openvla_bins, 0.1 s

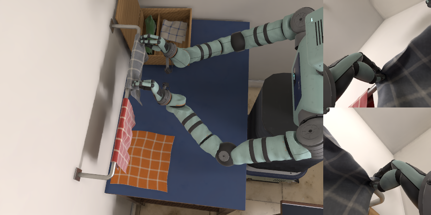R -77 -268 1207, -99 -16 -6, 12 -36 -93, 1, tips 13 29 104, 18 42 105, 4 43 105. L -101 -91 1133, -98 -16 -6, -12 35 93, 0, tips 13 -28 105, 17 -39 104, 4 -40 104. Base. Camera 1364, -9 -38 -92

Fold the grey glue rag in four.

128 128 128 128 128 128 0 128 129 128 128 128 128 128 128 128 128 128 129 128 128 128 0 128 128 128 128 128 128 128 128 128 128 128 128
